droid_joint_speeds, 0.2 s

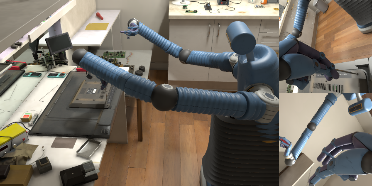R joints 81 49 -22 71 -29 91 29, 849 -432 302, 52 84 14, -85 53 0, 34, tips 15 17 144, 24 66 142, 7 66 142, -8 32 70. L joints 126 23 -98 56 143 -101 -108, 903 113 179, 10 -15 -98, 81 59 0, 0, tips 16 -48 143, 24 -38 141, 7 -46 142, -9 -36 58. Torso joints 118. Camera 531 1428 952, 10 -85 -52, -99 -11 -3

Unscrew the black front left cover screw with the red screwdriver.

[0.01, 0.00, 0.00, 0.01, 0.00, -0.01, 0.01, 0.70, 0.000, 0.000, 0.000, 0.000, 0.000, 0.000, 0.000, 0.000, 0.000, 0.000, 0.000, 0.000, -0.03, -0.18, 0.01, -0.27, -0.06, -0.45, -0.58, 1.00, 0.000, 0.000, 0.000, 0.000, 0.000, 0.000, 0.000, 0.000, 0.000, 0.000, 0.000, 0.000, -0.002]
